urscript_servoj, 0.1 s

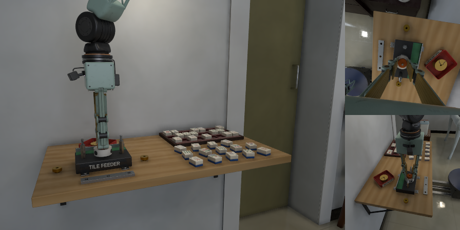R joints -42 62 81 0 37 132, 705 611 90, 0 0 -100, 100 0 0, 34. Torso joints 241. Camera -105 684 312, 92 -36 -18, -36 -93 0
servoj([-0.7358, 1.0771, 1.4213, -0.0016, 0.6450, 2.3079])
rq_move(205)
set_torso([0.241])

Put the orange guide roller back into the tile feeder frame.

rq_move(188)
